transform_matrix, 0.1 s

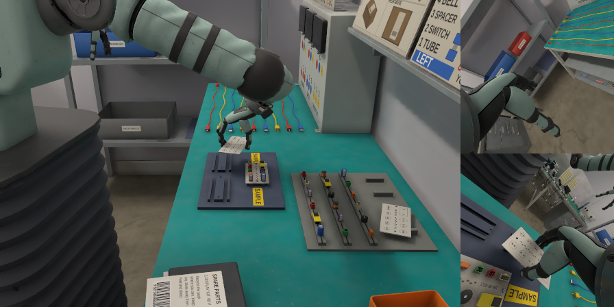R 347 -403 72, 4 2 -100, 8 100 3, 54, tips 13 6 105, 18 73 106, 3 73 105. L 554 82 255, 0 0 -100, -100 0 0, 81, tips 13 10 103, 18 -89 104, 3 -89 105. Base. Camera -636 -629 511, 88 22 -42, 23 -97 -2
right matrix: -0.996 0.083 0.037 0.347 0.084 0.996 0.024 -0.403 -0.034 0.027 -0.999 0.072; gripper: 0.054; thumb: 0.013 0.006 0.105; index: 0.018 0.073 0.106; middle: 0.003 0.073 0.105
left matrix: 0.001 -1.000 -0.003 0.554 -1.000 -0.001 0.003 0.082 -0.003 0.003 -1.000 0.255; gripper: 0.081; thumb: 0.013 0.010 0.103; index: 0.018 -0.089 0.104; middle: 0.003 -0.089 0.105
base: 0.000 0.000 0.000

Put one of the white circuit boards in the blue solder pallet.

right matrix: -0.992 -0.122 0.030 0.351 -0.121 0.992 0.031 -0.377 -0.034 0.028 -0.999 0.067; gripper: 0.040; thumb: 0.013 0.010 0.105; index: 0.018 0.071 0.106; middle: 0.003 0.071 0.105
left matrix: 0.001 -1.000 -0.002 0.554 -1.000 -0.001 0.001 0.082 -0.001 0.002 -1.000 0.255
base: 0.000 0.000 0.001
